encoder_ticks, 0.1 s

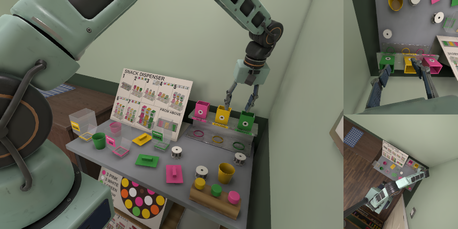R joints 13 48 -24 72 35 56 114, 643 -245 226, 25 9 -97, -34 94 0, 70. Torso joints 389. Base. Camera -32 -270 506, 80 37 -48, 45 -89 5
2191,2592,1777,2869,2442,2690,3349,70,389,0,0,2048

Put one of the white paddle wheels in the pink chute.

2184,2527,1825,3000,2422,2656,3178,70,389,0,0,2048
